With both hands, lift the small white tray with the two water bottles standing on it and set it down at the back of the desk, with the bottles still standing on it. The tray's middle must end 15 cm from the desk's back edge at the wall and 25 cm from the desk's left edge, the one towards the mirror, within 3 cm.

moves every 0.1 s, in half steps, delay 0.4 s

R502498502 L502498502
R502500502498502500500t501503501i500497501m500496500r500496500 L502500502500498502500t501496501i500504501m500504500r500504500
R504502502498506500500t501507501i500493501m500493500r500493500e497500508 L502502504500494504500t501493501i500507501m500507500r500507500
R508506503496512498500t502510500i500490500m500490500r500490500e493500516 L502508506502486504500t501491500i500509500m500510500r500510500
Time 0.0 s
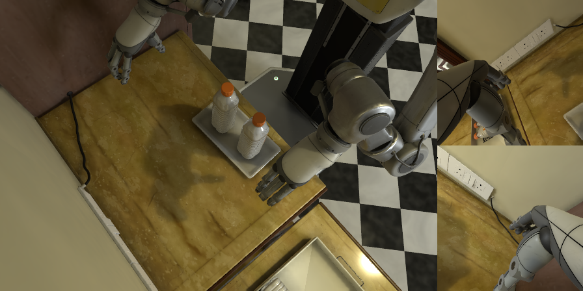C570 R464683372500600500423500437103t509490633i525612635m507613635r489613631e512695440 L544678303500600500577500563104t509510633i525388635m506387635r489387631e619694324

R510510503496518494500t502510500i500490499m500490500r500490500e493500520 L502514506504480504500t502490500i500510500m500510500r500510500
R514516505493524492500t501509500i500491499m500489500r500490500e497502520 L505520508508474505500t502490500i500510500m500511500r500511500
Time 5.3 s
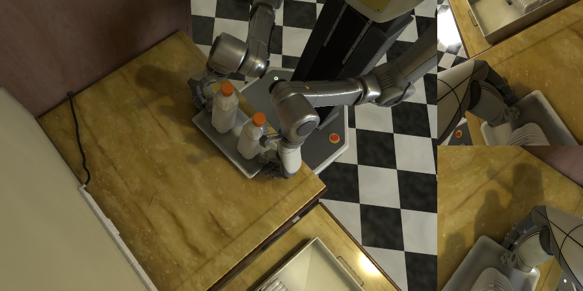C570 R502735369518588455431544558003t517539634i525559635m506557633r489555631e547703453 L544735325456588520445456572003t516462634i525441635m506444633r489445630e626703374

Rt504531485i497485493m500495498 L496506504t503469485m499506498
R504500498t503530486r500497499 L496500504t503469485r500502499
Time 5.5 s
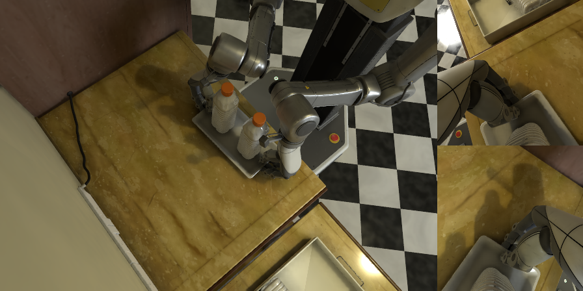C570 R502735369517588455431544558003t517538634i525559635m506557633r489555631e547703453 L544735325456588520445456572001t517461634i525443635m506444633r489447631e626703374

R504494500t503529486i498485493 L496494504t503469485i493518491r500503499
R502488500t503528487i499484493 L498488504t503469486
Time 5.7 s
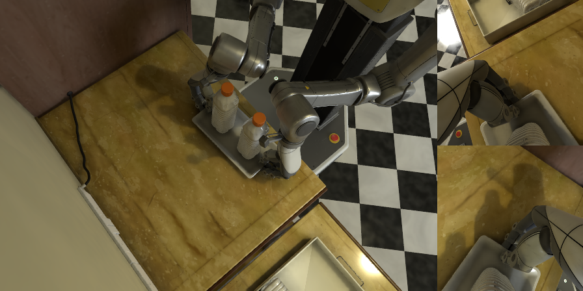C570 R502735369518588455431544558001t517540633i524559634m506557632r489555630e547703453 L544735325456588520445456571000t517460634i527444635m507445633r489447630e626703374

R502482500t502528487m499494498r500495498 L498482504t503470486i493519491r500504498
R502478500t502527487m499493497 L500478504t503470486r500505497
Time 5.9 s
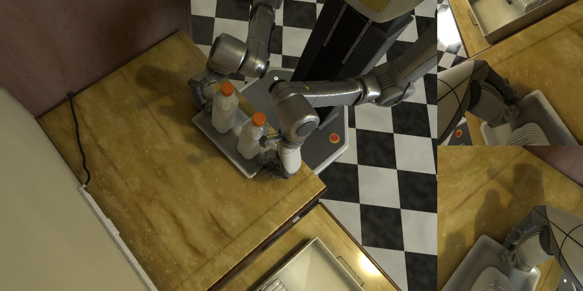C570 R502735369518588455431544558000t517542633i523559634m506557632r489555630e547703453 L544735325456588520445456571000t517460633i528444635m506445633r489447631e626703374

R504480500t502527488 L500480504t503471486r500507497
R504486500t502526488m500492496 L500486504500500502500t503470486
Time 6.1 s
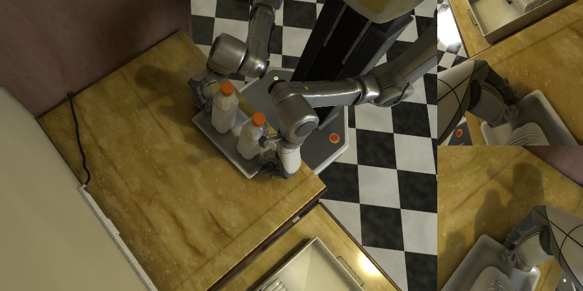C570 R502734369518588455432544558000t517543633i522559634m506558633r489555631e548703453 L544735325456588520445456571000t517460633i527443636m506445634r489446631e626703374

Rt502526488 Lt503470486
Rt502526488 Lt503470486
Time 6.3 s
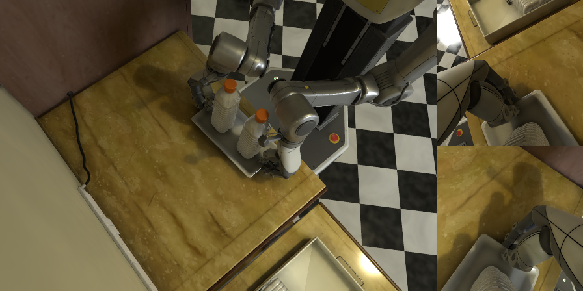C570 R502733369518588455432544558000t517543633i525559635m506558634r488557632e548703452 L544733325456588520445456571000t517459633i527444635m506444634r489445632e626703374

Rt501526488 Lt503471486r500508496
R502494498t501526488 Lt503471486i492519490
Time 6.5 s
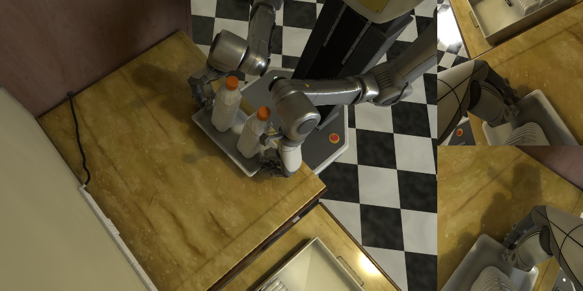C570 R502732369518587455432544558000t517543633i525559635m506558634r488557632e548703452 L544732325456587520445456571000t517460633i528444635m506444634r489445632e625703374

R502492498t501526488i497484493r501493496 L498492502t503471486
R502488496t501526488 L498488500t503471486e493502486
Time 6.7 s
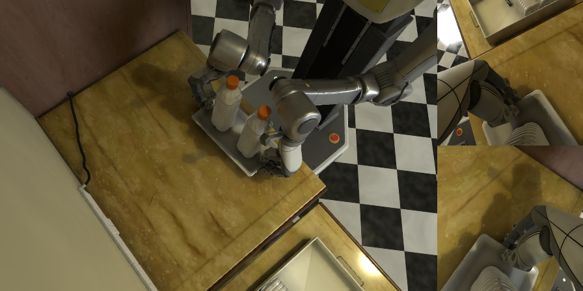C570 R502732369518587455432544558000t517543633i525559635m506558634r488557632e548703452 L544732325455587520445456571000t517460633i528444635m506444634r489445632e625703375

R498486494500500498500t501526488r500492496 L494486498502502498500t503471486e492502476
R493486490502500498500t501526488r500492496 L490488495t503471486e488502467
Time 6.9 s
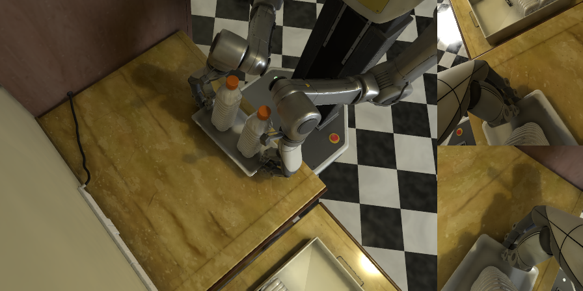C570 R502732369518587455432544558000t517543633i525559635m506558634r488557632e548703452 L544732325455587520445456571000t517460633i528444635m506444634r489445632e625703375

R487486483502502498500t501526488m500491496 L483488487t503471487r500508496e483502455
R480488477502502498500t501525488 L476488477502502498500t503471487e475502454
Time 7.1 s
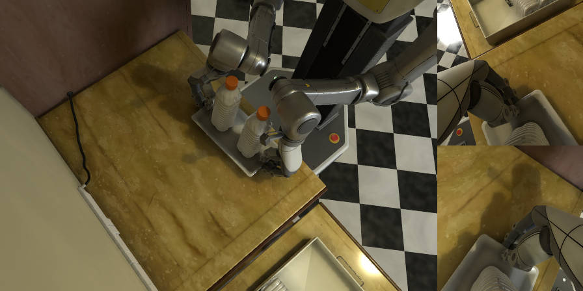C570 R502731369518587455432544558000t517543633i525559635m506558634r489557632e548703452 L544731325455587520445456571000t517459633i527444635m506444634r489445632e625703375

R474486468t501525488e467492460 L466486468t503471487e459498457
R465486462500502498500t501526488e447490461 L457486461502502500500t503471486e451496457
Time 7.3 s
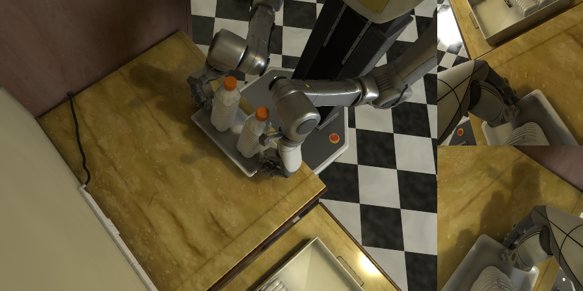C570 R502730368518587455432544558000t517543633i525559635m506558634r489557631e547703451 L543730324456587521445456571000t517459633i527443635m506444634r489445632e625703372

R457486453t501525489e433486458 L449484453t503471486i494520490e445494451
R448486447500504500500t500525489e437482450 L440484446500504500500t503471487r501509495
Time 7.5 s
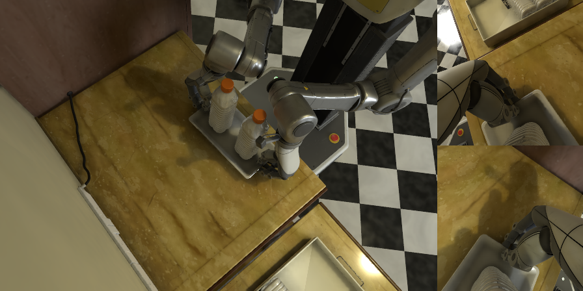C570 R499730366518588456433544559000t517543633i525559635m507558634r489557631e545703447 L541730322457588522445456571000t517460633i527443635m506444634r488445632e622704366

R444486439t500525488m499491495e444478439 L434486438t503471487m500508496
R440488434498504500500t500526488e448474433 L429490432498504502500t503471487i496520491e441478422
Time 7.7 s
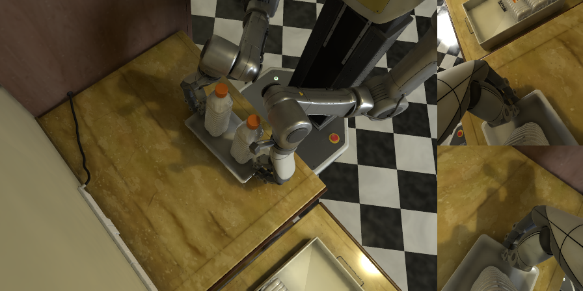C570 R496729362519588456433544560000t517543633i525559635m507558634r489557631e540702443 L537729317458588523445455571000t517459633i527443635m506444634r488445632e617703362

R437490430498504500500t500525488e447468431 L427490431498504502500t503472487m500507496r500507496e453470395
R437492430498504500500t500525489r500494497e447464431 L425492429500504502500t503472487e460458376
